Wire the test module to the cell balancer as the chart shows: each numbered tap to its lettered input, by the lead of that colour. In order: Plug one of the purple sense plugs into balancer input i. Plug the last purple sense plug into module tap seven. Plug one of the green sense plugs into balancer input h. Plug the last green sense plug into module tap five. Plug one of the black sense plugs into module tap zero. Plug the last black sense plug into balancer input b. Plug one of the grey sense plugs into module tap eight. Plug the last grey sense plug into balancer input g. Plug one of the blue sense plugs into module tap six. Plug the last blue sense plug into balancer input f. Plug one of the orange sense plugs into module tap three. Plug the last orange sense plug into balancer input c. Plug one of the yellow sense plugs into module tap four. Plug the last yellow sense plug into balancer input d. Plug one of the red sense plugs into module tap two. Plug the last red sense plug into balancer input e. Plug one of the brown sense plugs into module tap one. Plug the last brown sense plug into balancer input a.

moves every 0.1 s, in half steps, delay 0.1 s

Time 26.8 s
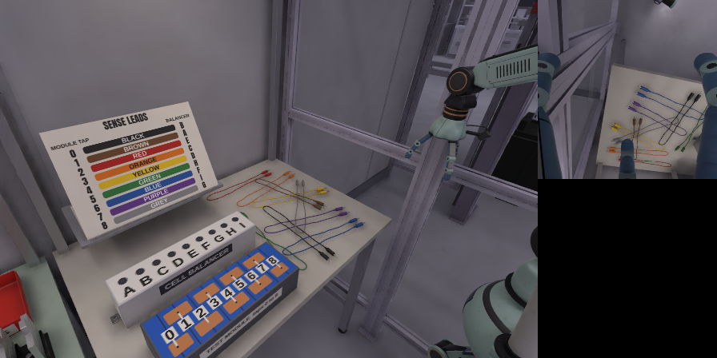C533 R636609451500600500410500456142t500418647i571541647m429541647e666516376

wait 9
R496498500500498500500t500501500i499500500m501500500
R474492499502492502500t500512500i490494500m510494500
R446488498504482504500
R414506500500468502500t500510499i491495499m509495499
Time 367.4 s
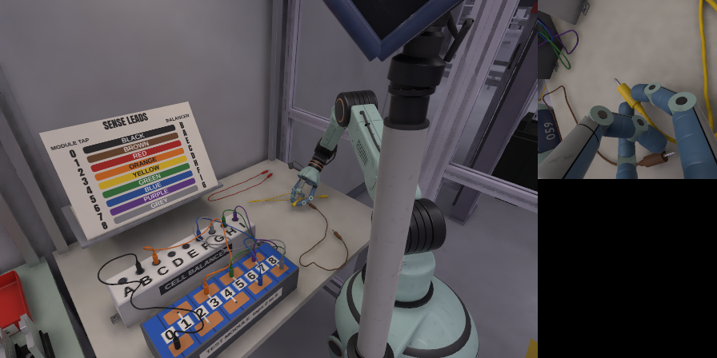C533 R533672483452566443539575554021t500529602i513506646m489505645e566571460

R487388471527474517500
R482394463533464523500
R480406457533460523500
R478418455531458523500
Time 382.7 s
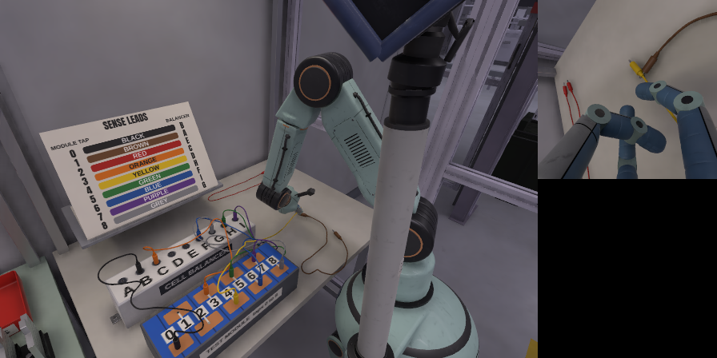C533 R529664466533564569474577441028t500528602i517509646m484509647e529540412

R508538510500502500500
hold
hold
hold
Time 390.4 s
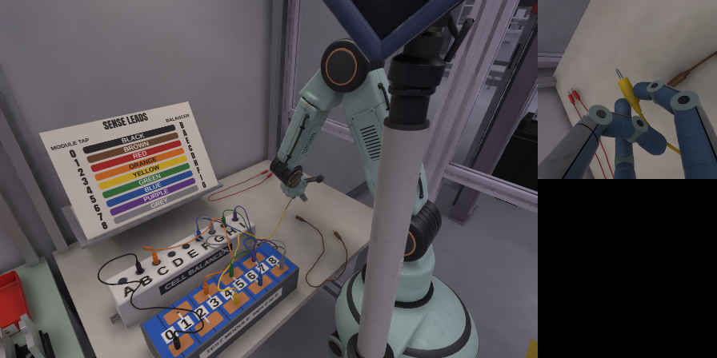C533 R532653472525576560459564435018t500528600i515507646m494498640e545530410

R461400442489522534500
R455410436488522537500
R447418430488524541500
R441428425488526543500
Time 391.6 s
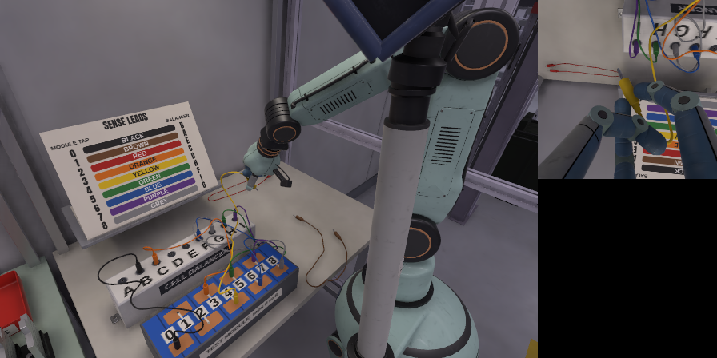C533 R490612423470586540406480472018t500528600i515508646m494498640e583516382

R405502424486524543500
R401512428486522543500
R401522432488522541500
R397536440490520536500
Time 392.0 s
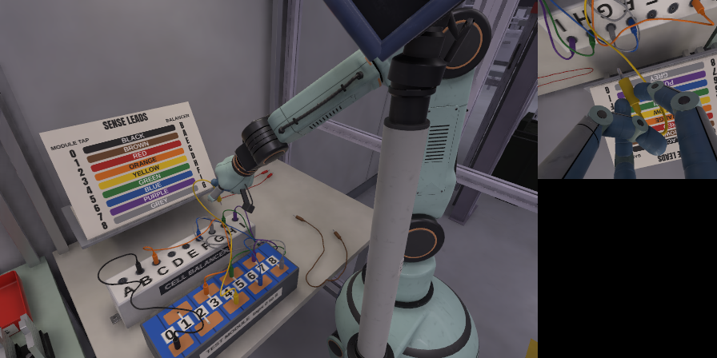C533 R469613407451577540414450492018t500528600i515508646m494497640e574516385

R398550452489518534500
R402568466491516530500
R411582480493512524500
R428596497497506516500
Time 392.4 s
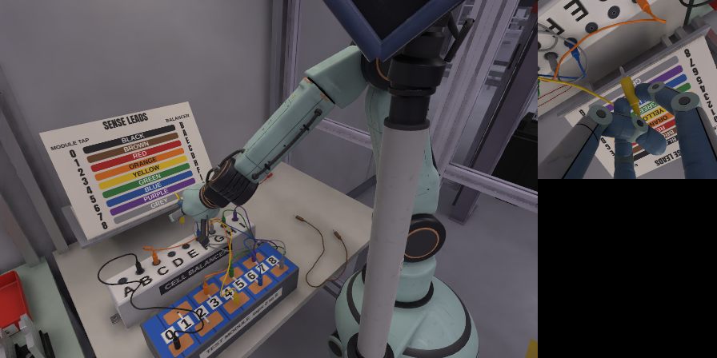C533 R447624399441568544427432507018t500528600i515509647m495496639e550521383

R446606506
R470594509
R486574507
R496542502
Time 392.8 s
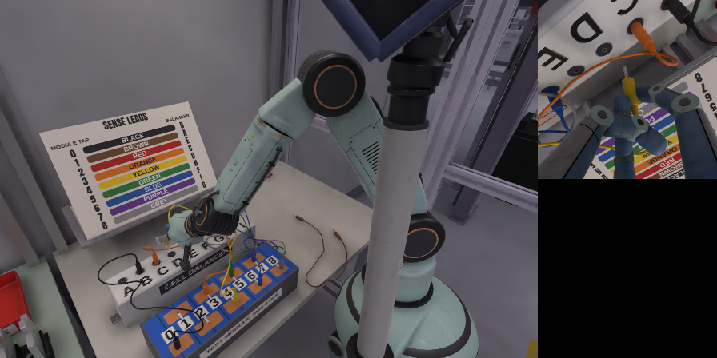C533 R437645400438565544431428509019t500528600i513511647m501493634e528533381

hold
hold
hold
hold
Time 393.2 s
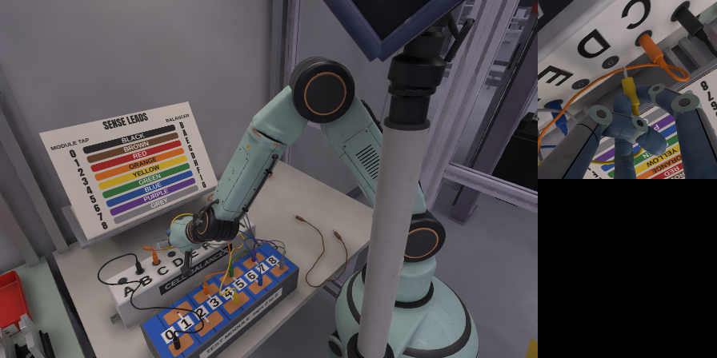C533 R437648400438565544431428508019t500528600i513511647m502493634e524535381

hold
hold
hold
hold
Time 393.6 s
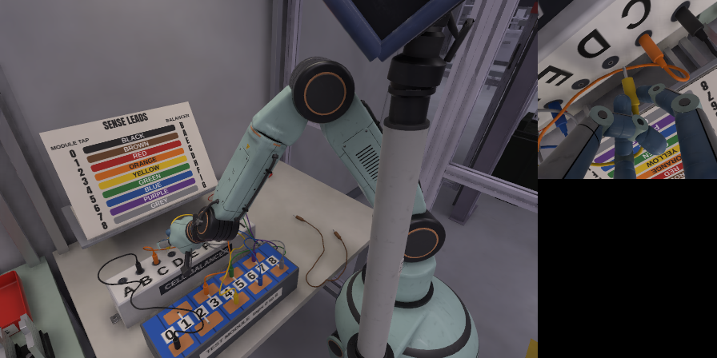C533 R437648400438565544431428508019t500528600i513511647m502493634e524535381

hold
hold
hold
hold
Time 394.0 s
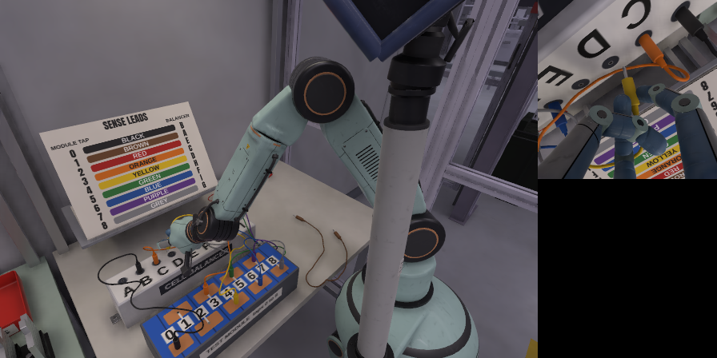C533 R437648400438565544431428508019t500528600i513511647m502493634e524536381

hold
hold
hold
hold
R500498500502494496500
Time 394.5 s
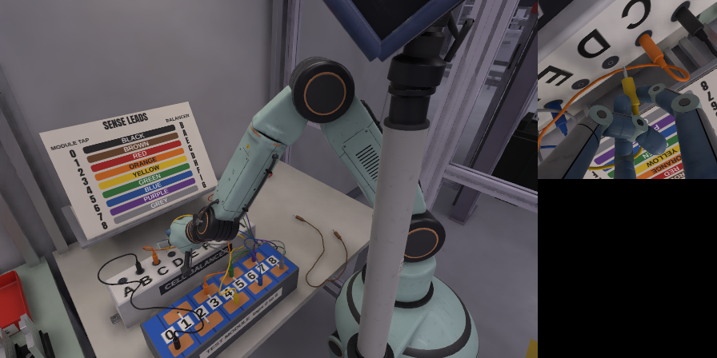C533 R437648400438565544431428508019t500528601i513511647m502493634e524536381

R500498502506488494500
R500498502510482492500
R500498502512476489500
R498500502513474487500
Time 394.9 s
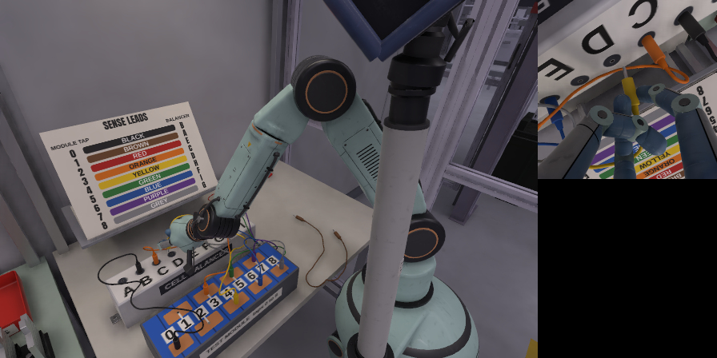C533 R437648400437566541428431499019t500528600i513511647m502493634e525535382

R498502502513476487500
R498502502513476487500
R498502502512476489500
R500504502510480492500
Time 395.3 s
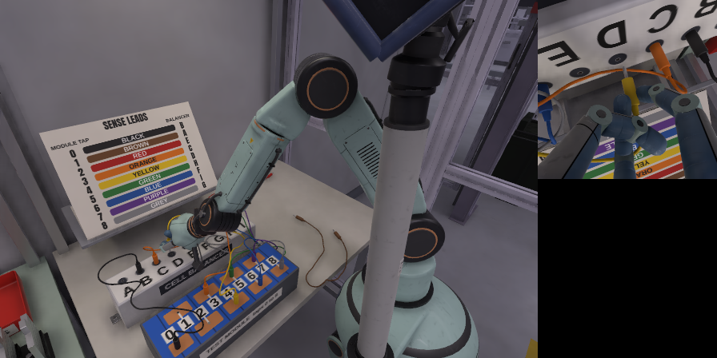C533 R437648400436568536423439479019t500528600i513511647m502493634e526534384

R500504502508484494500
R500502500504492496500
R500500500502498498500
hold
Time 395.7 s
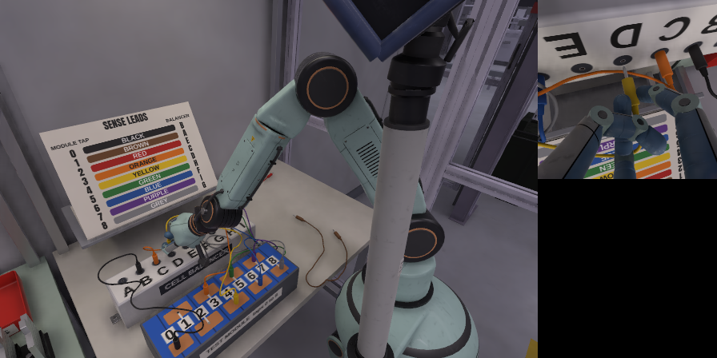C533 R437649401436569533424445467019t500528600i513511647m502493634e526534385

hold
R498504500
R496508500
R498510500
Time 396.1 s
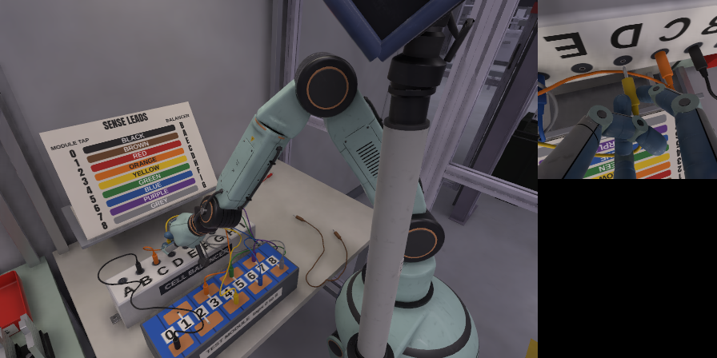C533 R436649400436569533423445466019t500528600i513511647m502493634e526534385

R500510500
R500510500
R500512500
R500512500
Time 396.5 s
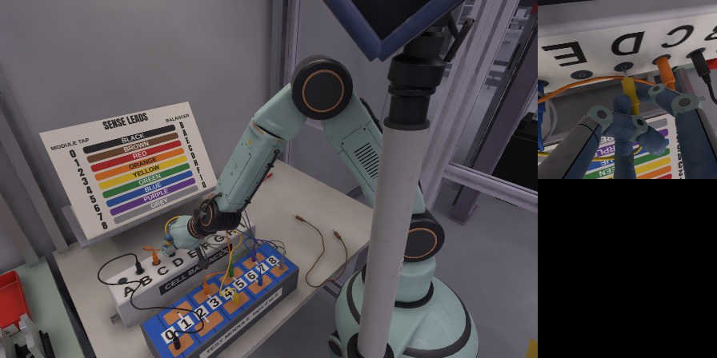C533 R436651400436569533423445466019t500528601i513511647m502493633e524536385

R500512500
R500510500
R500510500m503505500
Ri497495498m502500499
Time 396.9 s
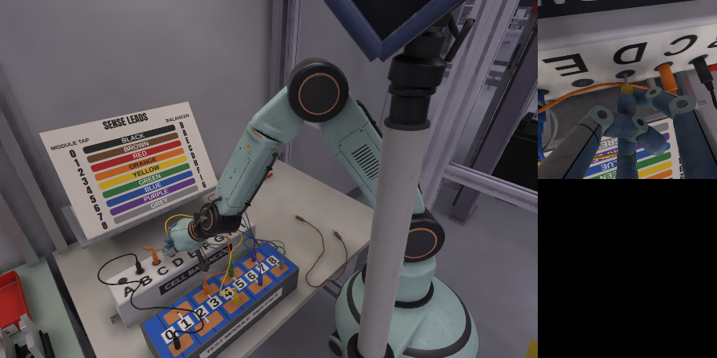C533 R436653400436569533423445466014t500528600i507508644m506497632e523537385

Ri498494498m503500499
Rt500500501i499495499m503500498
Rt500500502i500495499
Ri497495497m505499495
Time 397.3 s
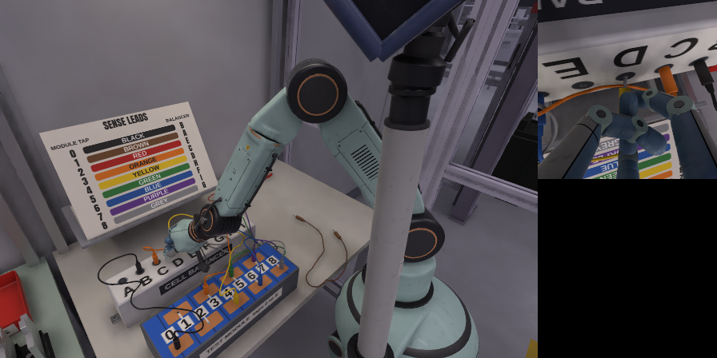C533 R436654400436569533424445466015t500528601i505507643m509496630e522537385

hold
Rt500500498
hold
Rm503500498
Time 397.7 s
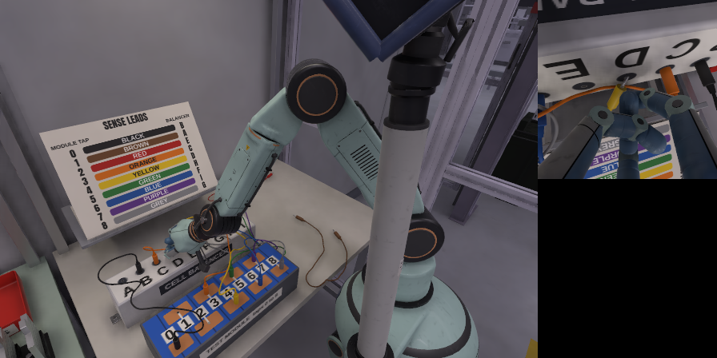C533 R436654400436569533423445466015t500528601i504504641m511495628e522537385

hold
hold
Rt500500501
hold
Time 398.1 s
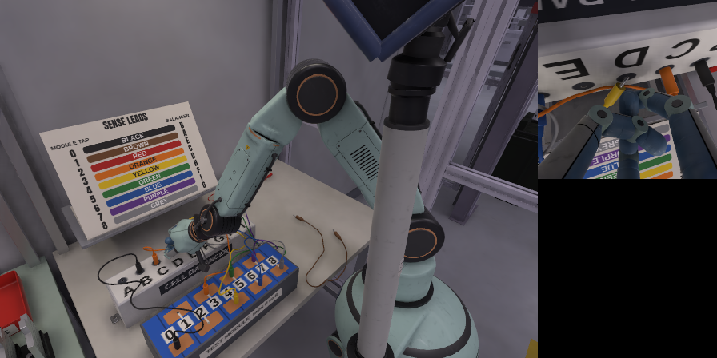C533 R436654400436569533423445466015t500528600i504504641m512495627e522537385

R502498498t500500502
R507488488
R513474475
R517464471t500499499
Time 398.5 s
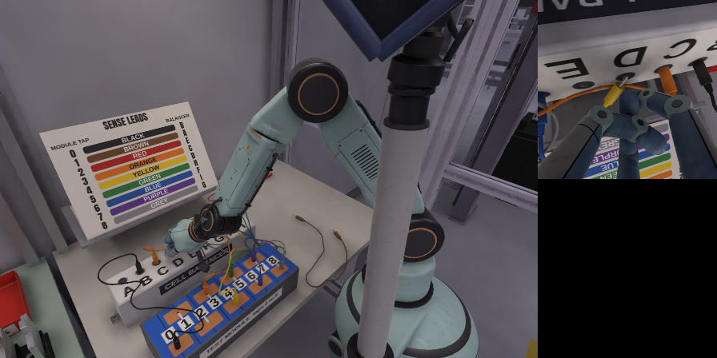C533 R437653399436569533423445466015t500528601i504503641m512495627e523536384

R515462475
R509476486
hold
R500500500t500500501
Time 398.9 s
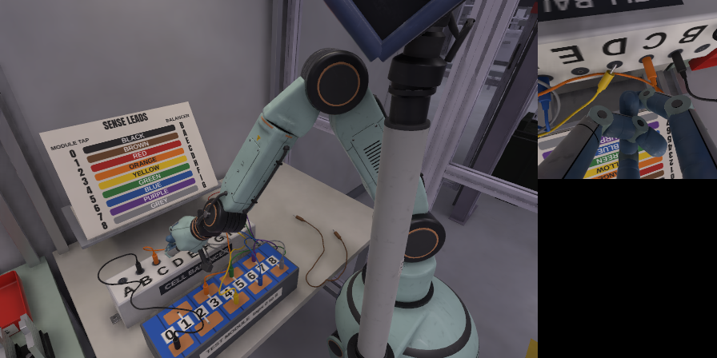C533 R440646394436569533423445466014t500528599i504504641m512495627e529532382

hold
Rt500500502i505502505m493502508
Ri513506505m487506511
Rt500501502m487506511
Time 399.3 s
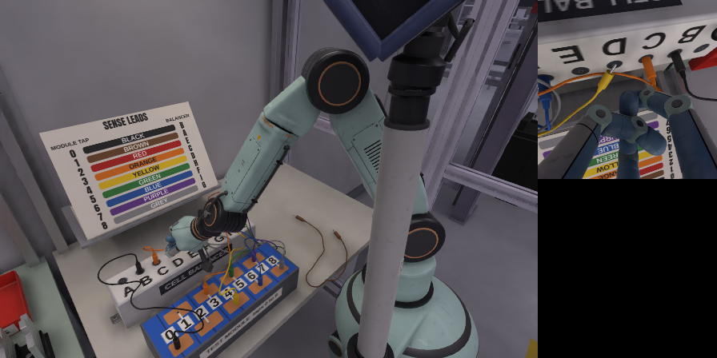C533 R440646394436569533423445466015t500528601i506505644m510495630e529532382

Ri508503502m486507510
Rt500500498m486508509
Rm486508508
Rm489507505
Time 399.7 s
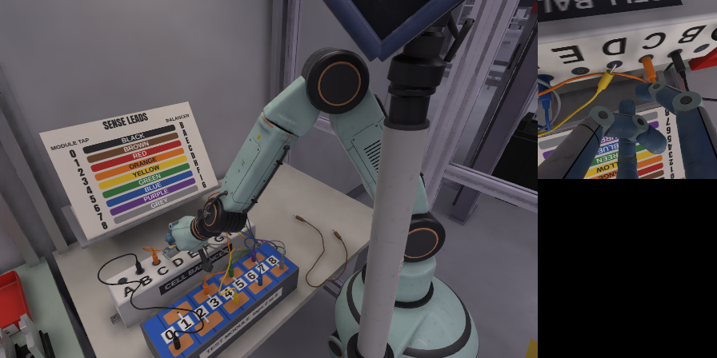C533 R440646394436569533423445466021t500528601i516509647m493504643e529532382

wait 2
Rt500500501
Rt500500502
hold
Rt500500502
R500498500
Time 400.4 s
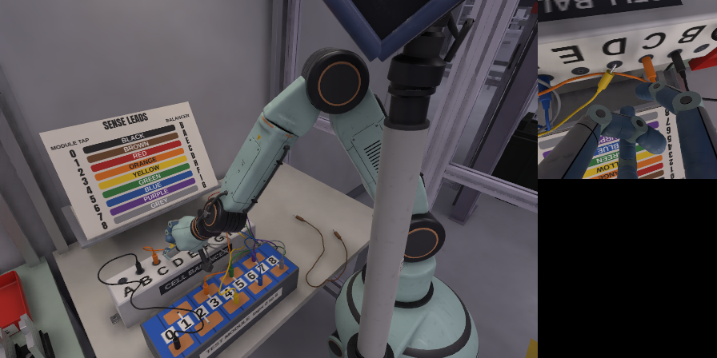C533 R440646394436569533423445466028t500528601i516509647m484510646e529532382

R498486506498510502500
R494474510496522504500
R495476512494538502500
R495484514490550500500
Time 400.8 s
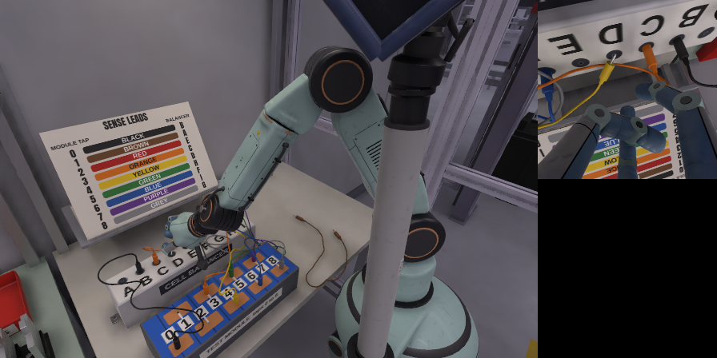C533 R439642396439569539421443477028t500528602i516509647m484510646e530531381

R493492512486554497500
R493496512484556495500
R494498510480554493500
R494498510476552491500
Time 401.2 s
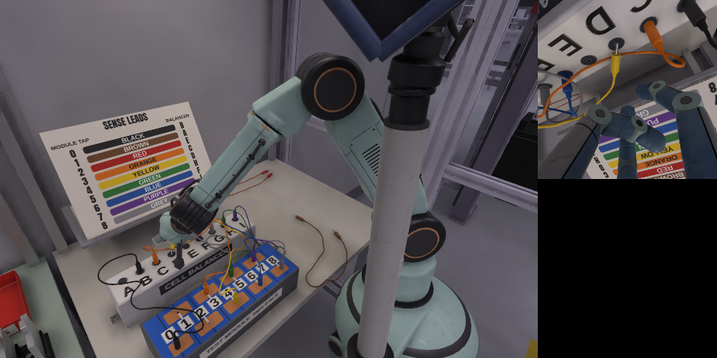C533 R439641399459575552418445516028t500528602i516509647m484510646e527533379

R495498512472550491500
R495498512470548493500
R495498512466544493500
R495500512464542492500
